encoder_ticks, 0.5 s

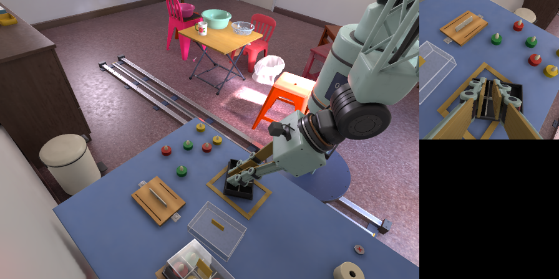R joints -9 54 127 65 -35 2, 713 -74 46, 31 -48 -82, -85 -53 -1, 15. Torso joints 156. Camera 1066 104 588, -54 -44 -72, -68 73 6
1949,2658,3497,2788,1647,2073,15,156

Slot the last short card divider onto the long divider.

1968,2625,3444,2951,1672,1919,15,156
